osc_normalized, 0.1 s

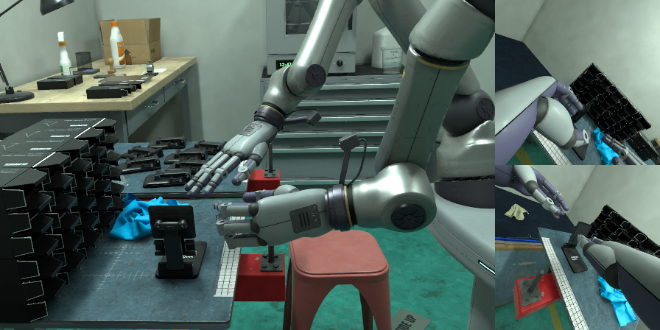R 526 -123 866, 10 12 -99, 85 50 15, 33, tips 61 114 81, 33 159 105, 6 170 111, -22 161 106. L 566 50 929, 51 -83 -21, -84 -53 7, 40, tips 17 -23 137, 25 -80 138, 5 -80 138, -14 -80 134. Camera 646 730 1225, -14 -94 -32, -99 16 -4

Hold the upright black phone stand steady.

[-0.006, -0.005, -0.069, -0.015, -0.010, 0.000, 0.36, 0.000, 0.000, 0.000, 0.000, 0.000, 0.000, 0.000, 0.000, 0.000, 0.000, 0.000, 0.000, 0.037, 0.082, -0.061, -0.016, -0.039, 0.109, 0.25, 0.000, 0.000, 0.000, 0.000, 0.000, 0.000, 0.000, 0.000, 0.000, 0.000, 0.000, 0.000]
